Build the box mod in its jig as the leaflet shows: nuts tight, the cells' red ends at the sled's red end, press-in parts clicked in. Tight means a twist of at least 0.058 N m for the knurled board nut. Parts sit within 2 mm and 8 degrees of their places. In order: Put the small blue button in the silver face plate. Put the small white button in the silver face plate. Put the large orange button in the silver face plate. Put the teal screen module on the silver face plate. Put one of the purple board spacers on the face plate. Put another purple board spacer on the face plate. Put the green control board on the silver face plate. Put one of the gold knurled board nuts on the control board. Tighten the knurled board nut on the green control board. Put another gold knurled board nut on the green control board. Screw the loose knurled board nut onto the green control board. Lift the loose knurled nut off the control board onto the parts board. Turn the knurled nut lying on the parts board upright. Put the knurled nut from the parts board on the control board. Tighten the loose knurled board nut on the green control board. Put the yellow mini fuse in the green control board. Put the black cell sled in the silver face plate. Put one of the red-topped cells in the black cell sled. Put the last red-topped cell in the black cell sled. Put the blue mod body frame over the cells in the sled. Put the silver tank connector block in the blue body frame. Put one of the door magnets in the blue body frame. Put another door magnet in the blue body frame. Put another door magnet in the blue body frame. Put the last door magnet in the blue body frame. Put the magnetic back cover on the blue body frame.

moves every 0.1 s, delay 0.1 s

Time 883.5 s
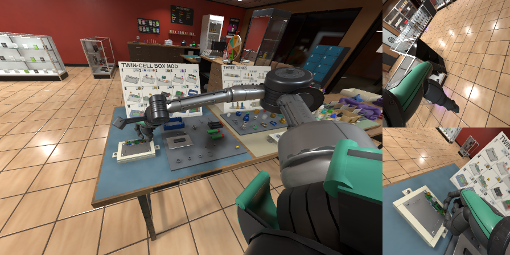C536 R460588347496600504438494578000t512537607i523554609m507544573r490540565l479540558e561521330 L365524246500600499595500470096t515512623i521394624m504394625r487393622l472396602e391525169 E460530

Rt506503498i497496497
Rt506504497i497496497
hold
hold
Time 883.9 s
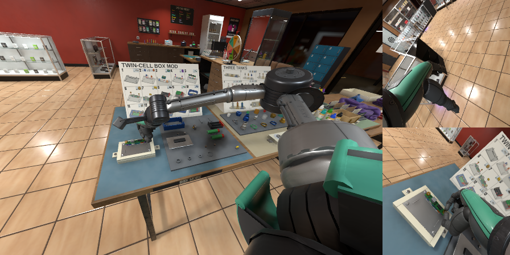C536 R460588347496600503438495578000t516536607i519555608m507544573r490540565l479540558e561521330 L366524246500600499595500470096t515512623i521394624m504394625r487393622l472396602e391525169 E460530

Rt503498500i500501500
Rt503497500i500504500
Rt501497500
Rt497498500i503503500
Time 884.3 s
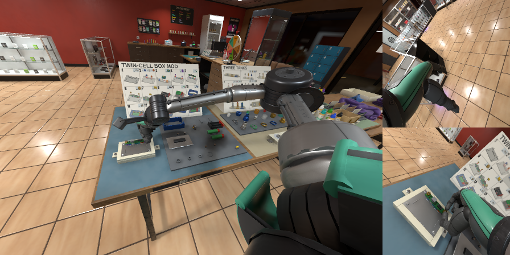C536 R460588347496600503438495578002t520534606i519558608m507544573r490540565l479540558e561521330 L365524246500600499595500470096t515512623i521394624m504394625r487393622l472396602e391525169 E460530

Rt492500500i507500500
Rt490501500i509497500
Rt492502500i506496500
Rt497504499i501495499
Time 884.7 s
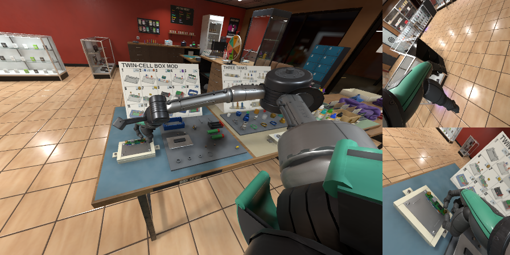C536 R460588347496600503438495578002t511534606i527558608m507544573r490540565l479540558e561521330 L366524246500600499595500470096t515512623i521394624m504394625r487393622l472396602e391525169 E460530

Rt502506499i497494498
Rt505507499i496493498
Rt505504500
Ri497496498
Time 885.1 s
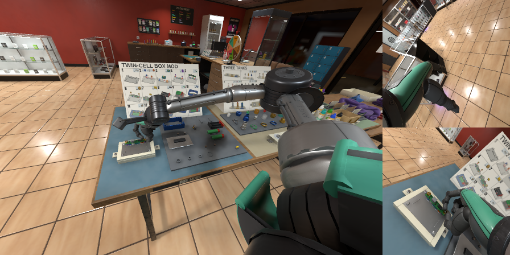C536 R460588347495600504438494578000t511538607i526553608m507544573r490540565l479540558e561521330 L366524246500600499595500470096t515512623i521394624m504394625r487393622l472396602e391525169 E460530

Rt505503498
Rt505503498i496497498
Rt506503497i496497497
Ri496497497
